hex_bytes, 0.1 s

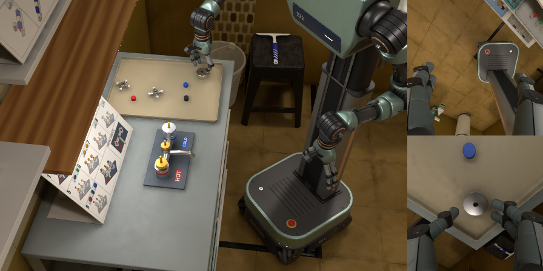R -13 1336 1517, 0 100 0, -61 0 79, 52, tips 0 -35 145, 12 34 146, -12 34 146. L 387 1347 990, 0 100 2, -48 -2 88, 126, tips 0 75 145, 12 -74 147, -12 -74 147. Base. Camera 2244, 0 76 65, 100 1 0

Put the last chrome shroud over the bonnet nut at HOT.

80F7FA80C800800800952800800800800800800800800800800800800800800800000800800800800800800800800800800800800
